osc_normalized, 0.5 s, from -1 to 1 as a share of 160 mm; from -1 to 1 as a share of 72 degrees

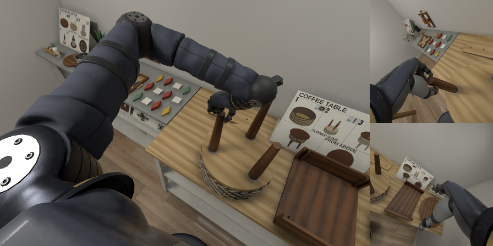R 442 -304 1450, 0 0 -100, 100 0 0, 96, tips 15 -12 123, 21 106 124, 4 106 125, -13 107 122, -28 104 102. L 513 187 1171, 0 0 -100, -33 -94 0, 19, tips 15 -23 125, 15 -71 125, 6 -43 74, -10 -40 66, -21 -39 59. Base. Head 37 52. Camera 111 44 1641, 49 38 -78, 60 -80 0

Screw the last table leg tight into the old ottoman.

[0.000, 0.000, 0.000, 0.000, 0.000, 0.000, -1.00, 0.000, 0.000, 0.000, 0.000, 0.000, 0.000, 0.000, 0.000, 0.000, 0.000, 0.000, 0.000, 0.000, 0.000, 0.000, -0.004, 0.000, 0.000, 0.000, -0.001, -0.020, 0.91, -0.001, -0.075, -0.006, 0.007, 0.069, 0.001, 0.000, 0.000, 0.000, 0.000, 0.000, 0.000, 0.000, 0.000, 0.000, 0.000, 0.000, 0.000, 0.000, 0.000]
